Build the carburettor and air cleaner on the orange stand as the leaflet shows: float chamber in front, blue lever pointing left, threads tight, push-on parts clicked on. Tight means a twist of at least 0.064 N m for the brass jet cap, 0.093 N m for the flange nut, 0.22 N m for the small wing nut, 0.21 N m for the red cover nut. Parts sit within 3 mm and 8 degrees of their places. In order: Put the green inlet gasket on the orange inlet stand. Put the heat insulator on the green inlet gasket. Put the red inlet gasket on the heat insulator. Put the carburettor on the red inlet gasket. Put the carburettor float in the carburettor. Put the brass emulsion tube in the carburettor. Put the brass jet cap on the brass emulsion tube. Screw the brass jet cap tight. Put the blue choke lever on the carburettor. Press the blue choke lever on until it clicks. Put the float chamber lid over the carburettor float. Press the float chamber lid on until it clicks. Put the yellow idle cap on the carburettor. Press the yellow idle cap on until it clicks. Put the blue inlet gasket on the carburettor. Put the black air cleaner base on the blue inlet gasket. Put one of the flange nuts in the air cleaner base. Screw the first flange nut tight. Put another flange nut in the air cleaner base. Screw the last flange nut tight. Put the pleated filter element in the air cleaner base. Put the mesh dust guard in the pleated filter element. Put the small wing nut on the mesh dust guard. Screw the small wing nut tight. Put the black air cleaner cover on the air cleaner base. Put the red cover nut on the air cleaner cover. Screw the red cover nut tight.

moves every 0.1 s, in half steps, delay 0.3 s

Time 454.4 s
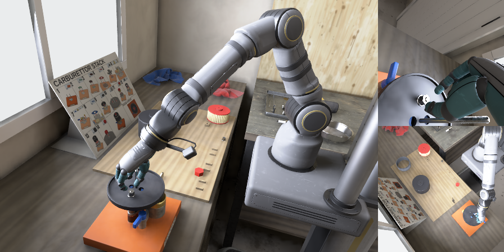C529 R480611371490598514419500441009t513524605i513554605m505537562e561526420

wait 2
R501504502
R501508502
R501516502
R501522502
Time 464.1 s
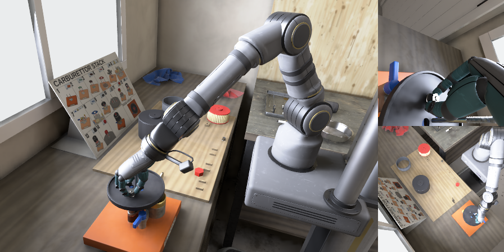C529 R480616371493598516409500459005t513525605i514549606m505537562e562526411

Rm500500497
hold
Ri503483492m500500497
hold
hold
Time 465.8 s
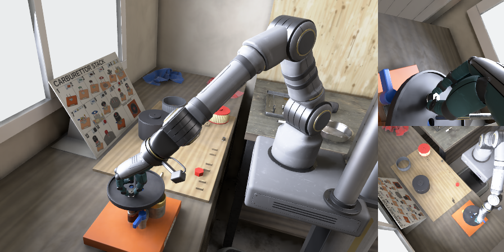C529 R480616371499599517401500490002t512528604i515548605m505538553e563528405

R501498502501528502500
R500498500501518502500
hold
R500498500500504500500
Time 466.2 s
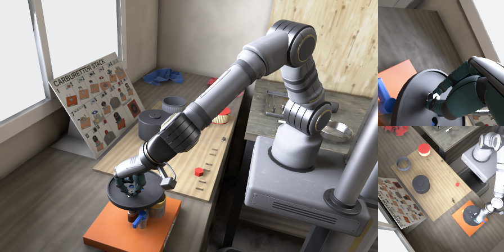C529 R480616371502599517401500511002t513528604i513548605m505538553e562530401

hold
hold
hold
R500498500500504500500
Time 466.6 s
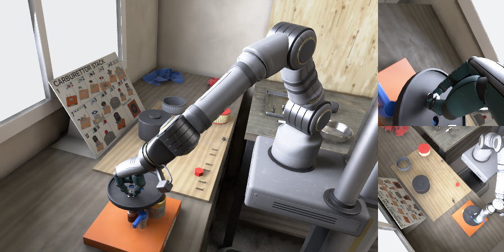C529 R480616371503598517401500517002t514529604i513548605m505538553e562531400

R500498500500514500500
R500498500500524500500
R498500501500534500500
R498498501498540501500
R498498501498544501500t503523490
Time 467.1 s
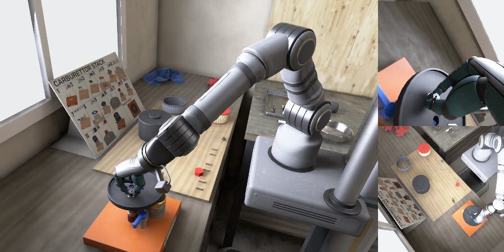C529 R480616371503598517402500521002t514529604i513548605m505538553e561531399

R498498501500544500500
R498500501500544500500
R499498503500544500500
R499498503500546500500
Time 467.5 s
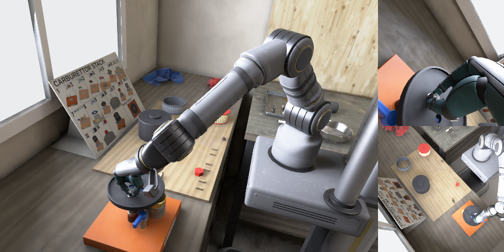C529 R480616371507599516409500541002t513529604i513548605m505538553e560534396

R499498503499546498500
R499498503499546498500
R499498503500546500500
R499498503500546500500
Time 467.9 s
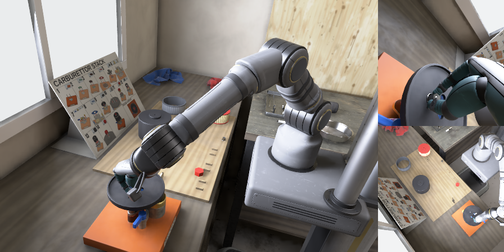C529 R480616371510599514421499562002t512529604i513548605m505538553e557539393

R501498502500544500500
R501498502500542500500
R501498502498538501500
R501498502498532501500
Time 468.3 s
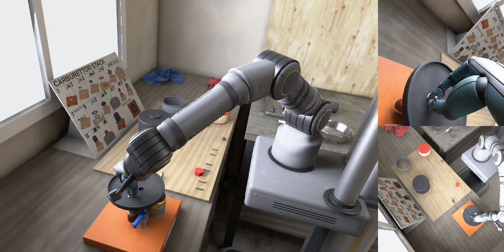C529 R480616371513598511439500579002t512529604i513548605m505538553e553545390

R501498502498524501500
hold
R500498500
R500498500499502498500
